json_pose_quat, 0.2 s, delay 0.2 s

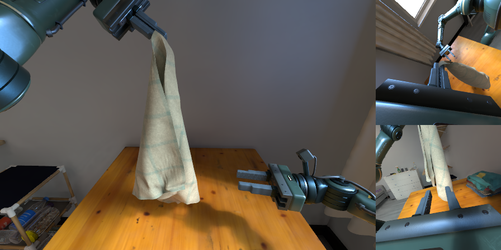R 444 -143 960, 20 98 0, 98 -20 2, 34. L 497 58 1295, -22 -79 -57, -36 61 -70, 2. Base. Head 0 22. Camera 122 -1 1245, 93 0 -38, 0 -100 0
{"right": {"position": [0.444, -0.143, 0.960], "rotation": [0.443, -0.543, -0.452, -0.551], "gripper": 0.034}, "left": {"position": [0.497, 0.058, 1.295], "rotation": [0.183, 0.119, -0.878, 0.425], "gripper": 0.002}, "base": [0.000, 0.000, 0.000], "head": [-0.002, 0.385]}

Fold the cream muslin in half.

{"right": {"position": [0.442, -0.142, 0.954], "rotation": [0.451, -0.542, -0.453, -0.545]}, "left": {"position": [0.497, 0.059, 1.295], "rotation": [0.185, 0.114, -0.880, 0.423], "gripper": 0.003}}
